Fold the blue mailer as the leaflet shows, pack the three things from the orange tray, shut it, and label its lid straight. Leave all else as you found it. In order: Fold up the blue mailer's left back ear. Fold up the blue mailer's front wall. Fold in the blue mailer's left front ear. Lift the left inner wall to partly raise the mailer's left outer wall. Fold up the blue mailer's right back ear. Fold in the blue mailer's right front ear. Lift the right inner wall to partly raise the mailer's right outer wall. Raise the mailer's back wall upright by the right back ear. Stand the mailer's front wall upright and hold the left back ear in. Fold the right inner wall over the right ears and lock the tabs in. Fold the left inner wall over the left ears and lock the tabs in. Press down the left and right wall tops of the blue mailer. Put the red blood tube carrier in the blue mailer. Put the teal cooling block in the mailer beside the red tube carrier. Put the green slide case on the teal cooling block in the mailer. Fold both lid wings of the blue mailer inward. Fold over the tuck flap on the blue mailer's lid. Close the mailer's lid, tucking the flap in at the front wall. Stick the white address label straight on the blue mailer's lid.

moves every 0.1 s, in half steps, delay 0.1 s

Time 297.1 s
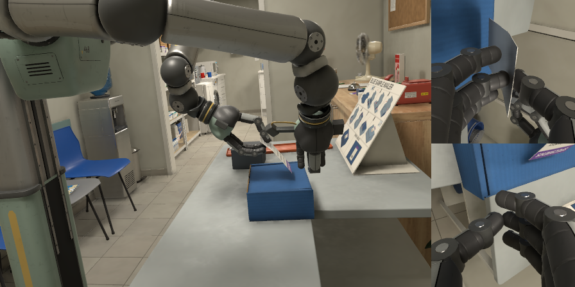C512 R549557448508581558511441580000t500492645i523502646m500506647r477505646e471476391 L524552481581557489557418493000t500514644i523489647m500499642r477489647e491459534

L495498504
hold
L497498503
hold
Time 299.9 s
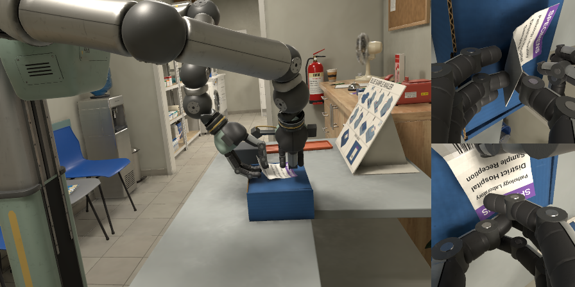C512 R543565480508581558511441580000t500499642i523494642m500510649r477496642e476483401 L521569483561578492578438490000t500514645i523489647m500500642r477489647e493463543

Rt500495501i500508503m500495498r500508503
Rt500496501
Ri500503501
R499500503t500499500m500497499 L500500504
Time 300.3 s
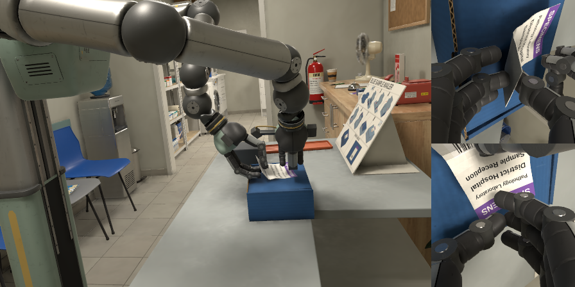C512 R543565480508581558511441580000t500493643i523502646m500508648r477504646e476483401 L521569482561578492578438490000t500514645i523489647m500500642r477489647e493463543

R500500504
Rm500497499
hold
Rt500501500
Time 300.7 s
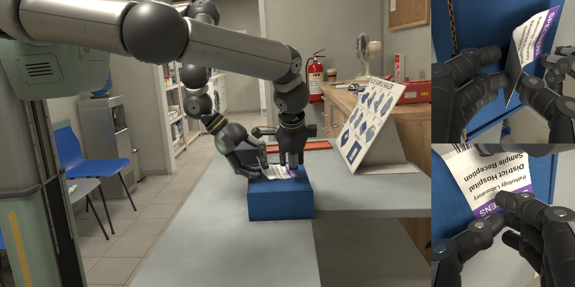C512 R544565480508581558511441580000t500492643i523502646m500507648r477504646e476483401 L521569483561578492578438490000t500514645i523489647m500500642r477489647e493463543

Rm500497499
R498508501
R498526501
R496532502t500501500 L497498503501500502500
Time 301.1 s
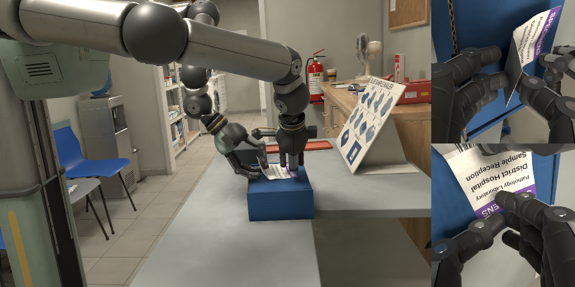C512 R544566480508581558511441580000t500493643i523502646m500507648r477505646e476483401 L521569483561578492578438490000t500514645i523489647m500500642r477489647e493463543

R496522502
R497514503500500500500
R497514503t500504498i500498499m500494497r500498499
R497514503t500514492i500492496m500487494r500492496
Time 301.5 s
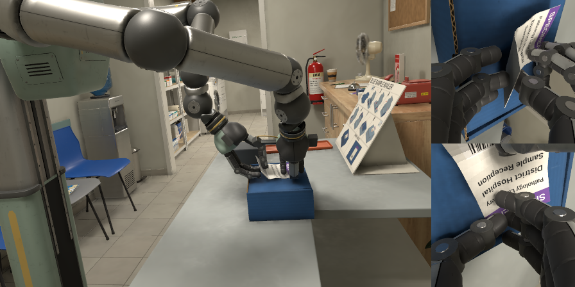C512 R544571480508581559511441580000t500496642i523502646m500508648r477504646e476486403 L521569483561579492578439490000t500514645i523489647m500500642r477489647e493463543

Rt500521486i500487493m500481491r500487493
Rt500519488i500486494m500479491
R496510500t500514492i500490497m500480492r500493497
Rt500509496i500495499m500482493r500498500
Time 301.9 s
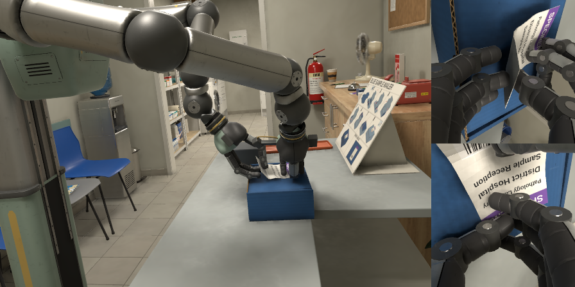C512 R544571481508580559510440580000t500502639i523496643m500510649r477497642e476486403 L521569483561579492578439490000t500514645i523489647m500500642r477489647e493463543

Rt500505498i500498500m500483494r500502502 Lt500499500m500501499
Rt500502499i500499500m500485494r500504502 L500496500t500499500m500501500
R497512497498500501500t500500501i500501501m500487495r500505502 Lt500501500i500499500m500499500r500499500
R496512500t500497502i500501501m500489496r500506503 L499494503
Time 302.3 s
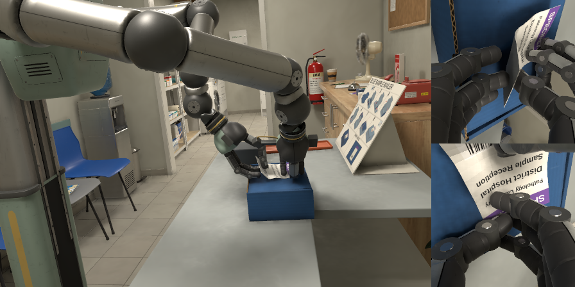C512 R544571481508580559510440580000t500500641i523498644m500509649r477499643e476486403 L521569483561579492578439490000t500515645i523489647m500499642r477489647e493463543

Rt500496502i500501501m500491497r500506503 L496494502t500502500i500498500m500499500r500498500
Rt500499501i500500501m500490497r500503502 L490494502t500502500i500498500m500498500r500498500
Rm500490496 L482492503t500505500i500495500m500494501r500495500e501492493
L476488504i500494500m500487502r500495500
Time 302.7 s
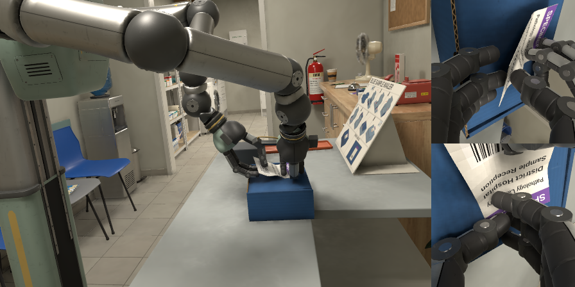C512 R544571480507580559511440580000t500498642i523499645m500509650r477504646e476486403 L520568483561579492578439490002t500517645i523487647m500496643r477487647e493462543

L465480504t500503500m500485502
Ri500499500 L455472506t500501500m500485502
L450464515i500499500m500488501
L459460530m500497500
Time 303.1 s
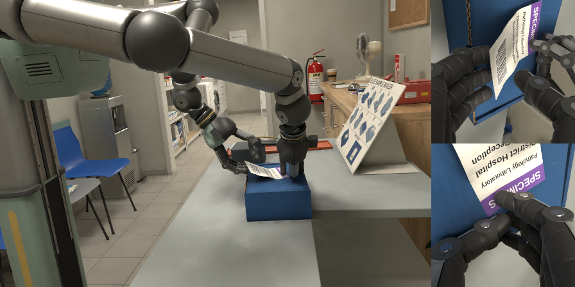C512 R544571481507580559510440580000t500498642i523502647m500509650r477504646e476486403 L513564484561579492578439490022t500520645i523482647m500480647r477482647e493460542

L475460554m500503500
L491460576m500505500
L500462587e503458579
L501462591
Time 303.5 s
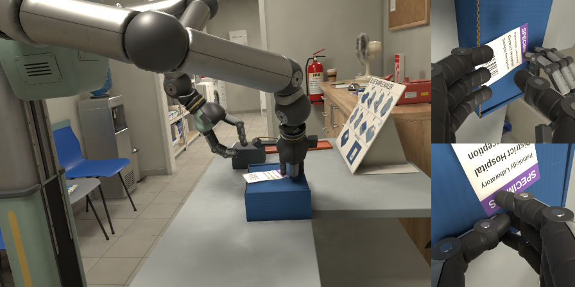C512 R544571481507580559510440580000t500498642i523502646m500509650r477504646e476486404 L508555497561579492578439490022t500520645i523482647m500481647r477482647e494453550

L502462586
L502460588
L502462588
L501462589e466468614
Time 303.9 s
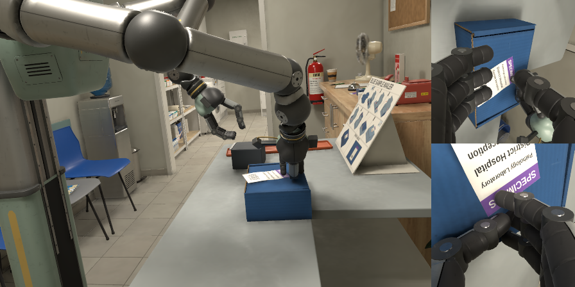C512 R544571481507580559510440580000t500498642i523502646m500509650r477504646e476486403 L509546516561579492578439490021t500520645i523482647m500482647r477482647e492445571

L500470567
L498484531
hold
hold
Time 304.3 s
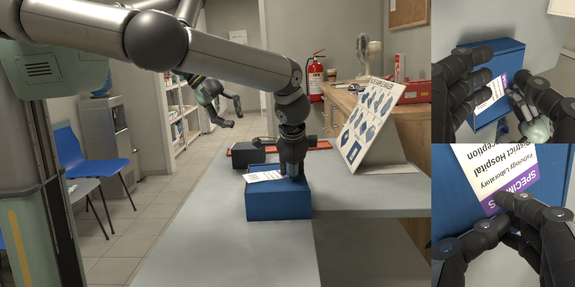C512 R544571481508580559510441580000t500498642i523502646m500509650r477504646e476486403 L509541528561579492578439490021t500520645i523482647m500482647r477482647e486440589

L501500497
hold
hold
hold
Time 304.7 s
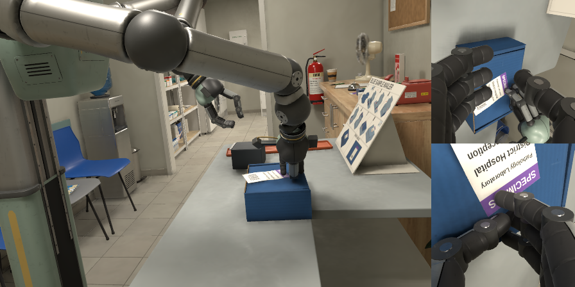C512 R544571481507580559510440580000t500498642i523502646m500509650r477504646e476486403 L509542528561579492578439490021t500520645i523482647m500482647r477482647e486440589

hold
L499500498
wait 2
L500498500
hold
R496508500
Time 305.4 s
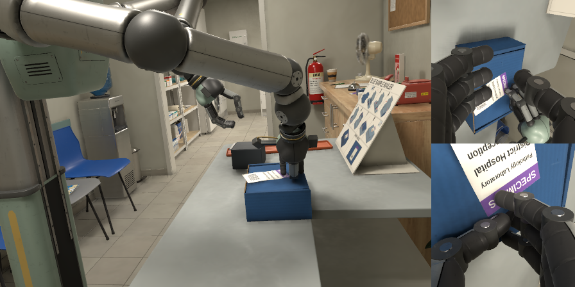C512 R544571481507580559510440580000t500498642i523502646m500509650r477504646e476486403 L509542527561579492578439490021t500520645i523482647m500482647r477482647e486440589

R494494500t500495502i500501500m500494496r500503500
R489478500496500500500t500489502i500509500m500502497r500508500
R486472504479500502500t500485503i500514501m500508499r500511501
R486476504461500506500i500513500m500507498r500510501
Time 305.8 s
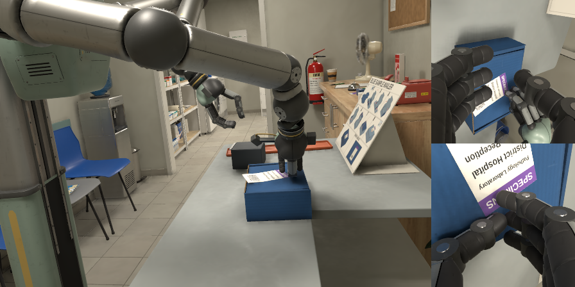C512 R543569480507582556511443582000t500492643i523505646m500509648r477508646e476486402 L510542527561579492578439490021t500520645i523482647m500482647r477482647e486440589

R487486505448500507500i500508500
R487494505442498507500m500502499e550446607
R489500505440498508500t500498500r500501500
R491504504444500506500
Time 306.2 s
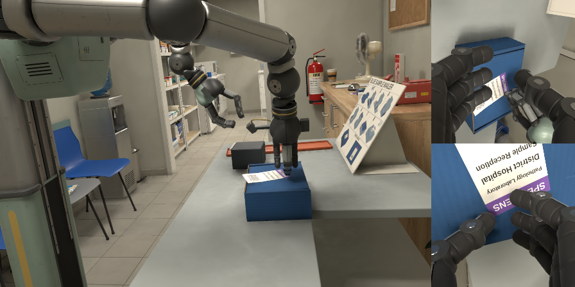C512 R540567481502598522512478597015t500483645i523516646m500515646r477516647e484475416 L510541527561579492578439490021t500520645i523482647m500482647r477482647e486440588

R492508501465500504500e518480599
R496510500486500502500e504488550
R498514494 L496498495
R496514495
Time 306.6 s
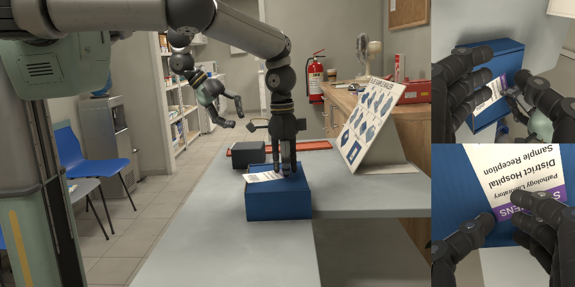C512 R539570481500600500513500599015t500482645i523516646m500516646r477516647e488470435 L510542528561579492578439490021t500520645i523482647m500482647r477482647e486440588

R497496497
R493484499
R474482505
R450488506
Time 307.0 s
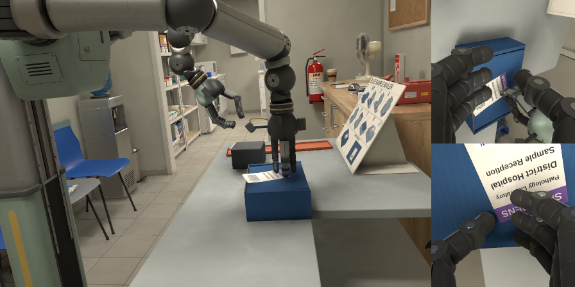C512 R538568481500600500513500599015t500482645i523516646m500516646r477516647e488470435 L510542527561579492578439490021t500520645i523482647m500482647r477482647e486440588

R440496506e496486471
R441500505e498480479
R462508503
R484516503
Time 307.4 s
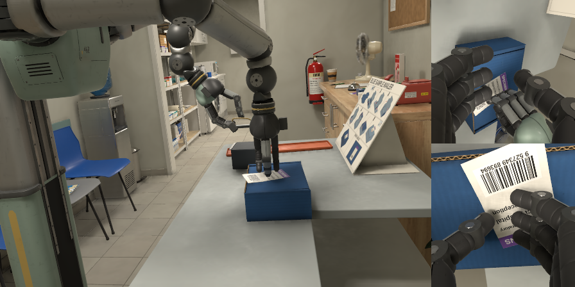C512 R526569482500600500513500599015t500482645i523516646m500516646r477516647e488467427 L509542527561579492578439490021t500520645i523482647m500482647r477482647e486440588

R496518500
R497514499
R497508499
R497508497
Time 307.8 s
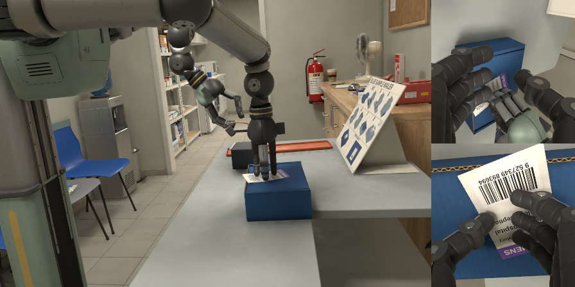C512 R526571482500600500513500599016t500482645i523516646m500516646r477515646e488468428 L510542528561579492578439490021t500520645i523482647m500482647r477482647e486440589

hold
hold
R498492494503500501500r500501501 L489524463499500498500t500503500i500497500m500497500r500496500
R497480488509498501500 L481548430t500505500i500495500m500495500r500495500
R496480465532492499500e476490402 L478556416501500497500
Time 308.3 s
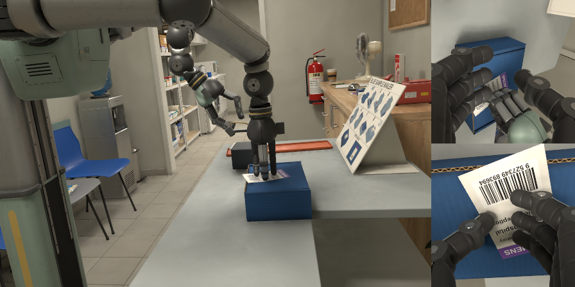C512 R526570482500600501513499599016t500482645i523516646m500516646r477516646e487468427 L509544525561579492578438490021t500520645i523481647m500481647r477482647e488442584

R489488444554486499500e451508349 L478554416500500496500
R485494433565484499500e428526339 L476554417500500496500t500501500e512550384
R486496436566484498500 L475554421e499534379
R491502452552488495500 L485552433499500498500e492528399
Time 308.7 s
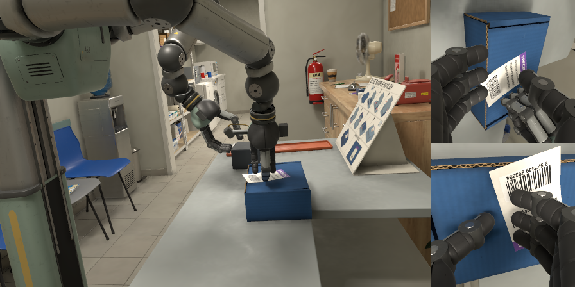C512 R524568473499594534504466594016t500482645i523516646m500516646r477517647e478470399 L505557507563577492577437490030t500525645i523477647m500477647r477478647e494453556

R496510471533492497500 L498546444499500498500e493538438
R499514492517494499500 L506542458e496550476
R498518501506498500500 L511540465e496546486
R497514503 L512536467
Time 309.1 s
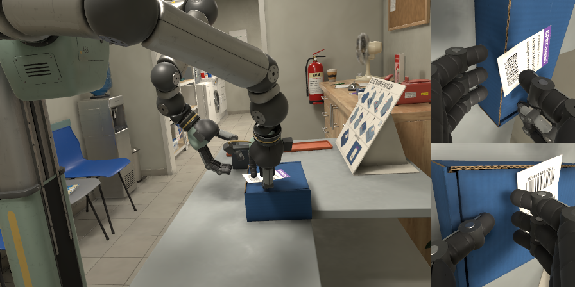C512 R523569466497581558496442581014t500484644i523516646m500516646r477517647e468475387 L504567493564577492576436490030t500525645i523477647m500477647r477477647e493461540

Rt500496502 L511534465
Rt500494503 L505522476
Rt500492503
Rt500491504
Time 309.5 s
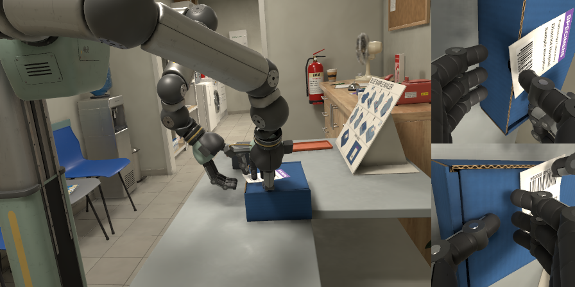C512 R523570466498581559496441581010t500488643i523516646m500516646r477517647e468476387 L507575486564577492576436490030t500525645i523477647m500477647r477477647e491468536

Rt500489504
Rt500488504
Rt500487504
Rt500487504
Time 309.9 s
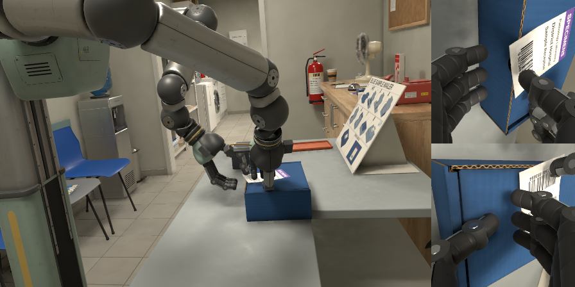C512 R523570466498581559496441580011t500487643i523516646m500516646r477517647e468476387 L507575486564577492576436490030t500525645i523477647m500477647r477477647e491468536

Rt500486505 L499498503
Rt500485505
Rt500485505
Rt500484505
hold
Rt500483504 L503500503
R496514500 L512500502e504504514
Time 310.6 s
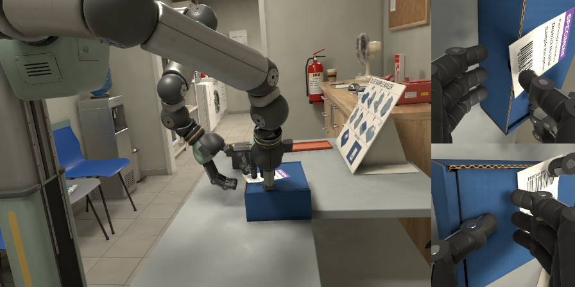C512 R523569466498581559496441580013t500485644i523516646m500516646r477517647e468476386 L507575486564577492576436490030t500525645i523477647m500477647r477477647e491468536

R496516500t500482504 L518498501e504512524
L518498501e504512524
Rt500480505 L518500501e503506518
L520500500499502498500e502502514
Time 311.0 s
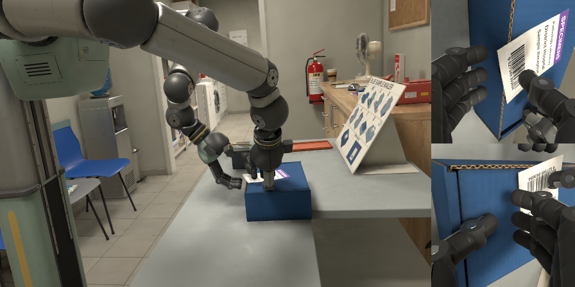C512 R523570466498580559496441580012t500486643i523516646m500516646r477517647e468476386 L510575486564577492576436490030t500525645i523477647m500477647r477477647e492469540

Rt500479506 L516498502
L508492503
Rt500478506 L501488502
L498488501
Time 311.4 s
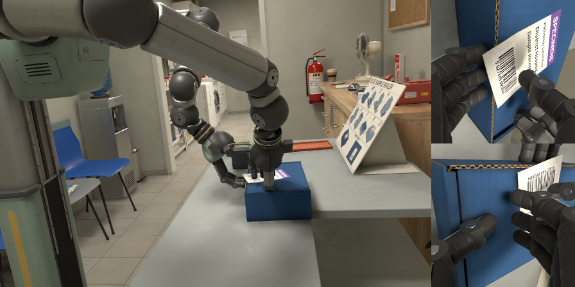C512 R523570466498580559496441580013t500485644i523516646m500516646r477517647e468476386 L513574486564576491575435490030t500525645i523477647m500477647r477477647e493469542

L498488501
R496516500t500478505 L501488502
L501490502
hold
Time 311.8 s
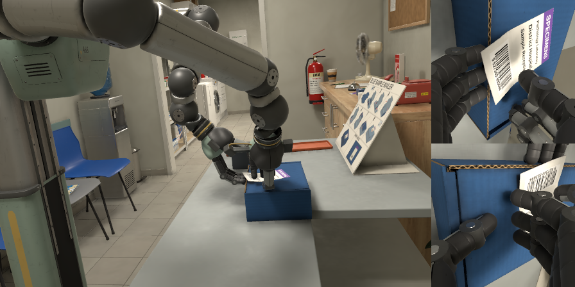C512 R523569466498580559496441580013t500485644i523516646m500516646r477517647e468476386 L513571486564576491575435490030t500525645i523477647m500477647r477477647e493467543

hold
hold
L498494501499496498500t500497500i500504500m500504500r500504500
Rt500477505 L498492501498492496500t500495500i500506500m500505500r500505500
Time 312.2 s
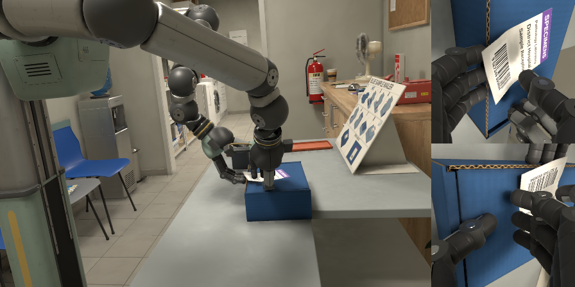C512 R523569466498580559496441580013t500485644i523516646m500516646r477517647e468476386 L513571486564576491575435490030t500525645i523477647m500477647r477477647e493467543

L500492500500488496500t500495500m500505500r500506500
L502494499500484496500t500495500i500506500m500505500r500501500
L502496499500482496500t500497499i500502499m500501499r500504498
L505498496500480494500t500496498i500502499m500502499r500506498e489502453
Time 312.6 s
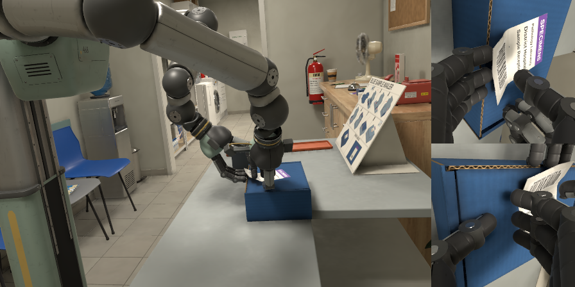C512 R524569466498580559496441580014t500484644i523516646m500516646r477517647e468476386 L513570486567574498574433497019t500519645i523483647m500483647r477477648e492469538

L507500495500480494500e485498448
L509498492500482494500t500498499e485498454
L513498495500486494500
L514498496499488492500
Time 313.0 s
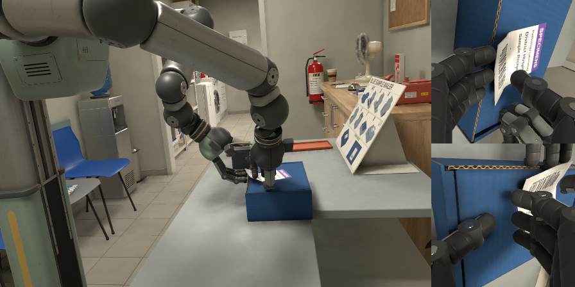C512 R524569466499580559495441580015t500483644i523516646m500516646r477517647e468476387 L513569485569572507572431506015t500516643i523484646m500484646r477475647e489469529

hold
hold
Rt500480505
hold
hold
Rt500481505
hold
hold
Rt500482505
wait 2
Rt500482505
hold
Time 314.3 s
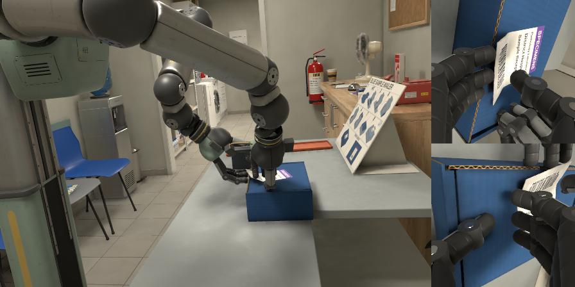C512 R524569466499581559495441581014t500483644i523516646m500516646r477517647e468476387 L513569485570571509571430508015t500516643i523484646m500484646r477474647e488470526

hold
Rt500483504
hold
hold
hold
Rt500483505
hold
hold
hold
hold
hold
hold
hold
Rt500484505
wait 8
Rt500484504
hold
hold
hold
Rt500483504
hold
hold
hold
hold
hold
hold
Rt500484505
hold
hold
L506498500
L502496499
L500494500r500510498
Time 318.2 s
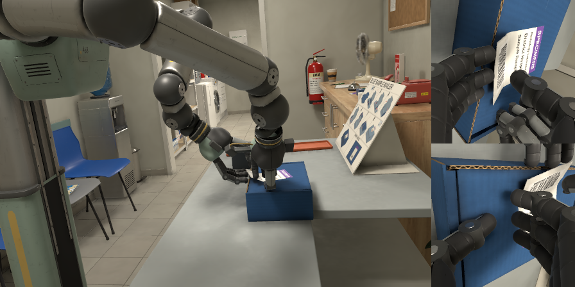C512 R524569466499581559495441581014t500484644i523516646m500516646r477517647e468476387 L513569485570571509571430508015t500516643i523484646m500484646r477474648e488470526

Rt500483505 L500492500e497494493
Le498494494
Lt500499500i500501500m500501500r500508498
hold
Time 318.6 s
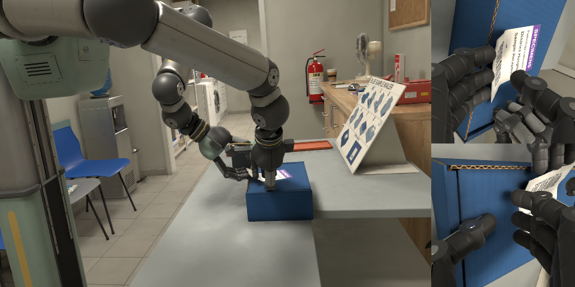C512 R524569466499581559496441580013t500485644i523516646m500516646r477517647e468476386 L513568485570570509570429509015t500516643i523484646m500484646r477482646e488469525

L499500503t500498500i500502500m500502500r500503500
Rt500482505 Lt500497500
Lt500501502i500500501m500500501r500500501
L501500502t500496499i500503499m500502499r500502499
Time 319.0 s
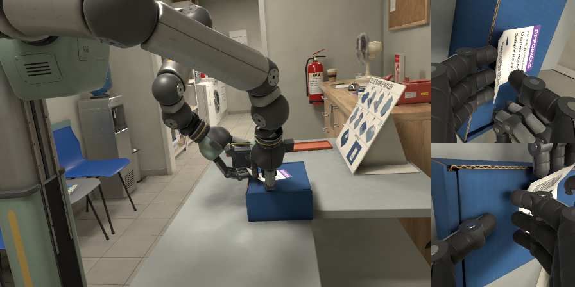C512 R524569466499581559496441580013t500485644i523516646m500516646r477517647e468476386 L513568485571570509570429509011t500514643i523486646m500485646r477485646e487469525

L505500502499502503500t500502501i500499500m500500501r500500501
L509502501500502504500t500502501
Rt500481505 L510502502500502504500m500499501
L509502501498502505500
